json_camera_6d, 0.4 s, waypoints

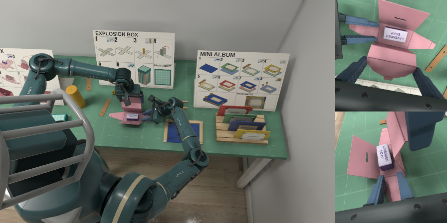R -119 28 1207, -73 28 62, 11 -85 51, 26. L -179 -58 1162, 3 41 91, -99 -9 7, 99. Base. Camera 1056, -3 -52 -85
{"right": {"position": [-0.119, 0.028, 1.207], "rotation": [-0.673, -0.445, -0.590, 0.113, -0.851, 0.513], "gripper": 0.026}, "left": {"position": [-0.179, -0.058, 1.162], "rotation": [-0.107, 0.908, -0.405, -0.994, -0.087, 0.067], "gripper": 0.099}, "base": [0.000, 0.000, 0.000]}

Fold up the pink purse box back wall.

{"right": {"position": [-0.118, 0.028, 1.207], "rotation": [-0.674, -0.445, -0.590, 0.112, -0.851, 0.514], "gripper": 0.026}, "left": {"position": [-0.178, -0.080, 1.166], "rotation": [-0.106, 0.787, -0.609, -0.994, -0.079, 0.070], "gripper": 0.097}, "base": [0.000, 0.000, 0.000]}
